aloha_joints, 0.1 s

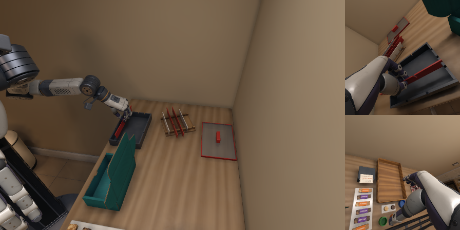R joints 125 6 -96 91 -92 84 -95, 513 91 457, 0 0 -100, 100 0 0, 96, tips 15 -12 123, 21 106 124, 4 106 125, -13 107 122, -28 104 102. L joints -55 -1 58 137 38 -57 -1, 132 509 86, -3 12 -99, -80 -60 -5, 0, tips 14 -40 123, 24 -52 125, 5 -54 125, -11 -43 56, -22 -42 51. Torso joints 758. Base. Camera 778 139 721, -50 57 -65, 75 66 0
[-0.959, -0.026, 1.008, 2.392, 0.655, -0.992, -0.011, 0.00, 0.014, -0.040, 0.123, 0.024, -0.052, 0.125, 0.005, -0.054, 0.125, -0.011, -0.043, 0.056, -0.022, -0.042, 0.051, 2.179, 0.102, -1.673, 1.585, -1.610, 1.465, -1.655, 1.00, 0.015, -0.012, 0.123, 0.021, 0.106, 0.124, 0.004, 0.106, 0.125, -0.013, 0.107, 0.122, -0.028, 0.104, 0.102, 0.758, 0.000, 0.000, 0.000]

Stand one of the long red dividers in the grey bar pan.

[-0.957, -0.027, 0.991, 2.400, 0.610, -0.995, 0.012, 0.00, 0.016, -0.050, 0.119, 0.022, -0.045, 0.122, 0.005, -0.049, 0.121, -0.011, -0.043, 0.055, -0.021, -0.041, 0.051, 2.178, 0.102, -1.674, 1.585, -1.611, 1.464, -1.655, 1.00, 0.015, -0.012, 0.123, 0.021, 0.106, 0.124, 0.004, 0.106, 0.125, -0.013, 0.107, 0.122, -0.028, 0.104, 0.102, 0.758, 0.000, 0.000, 0.000]
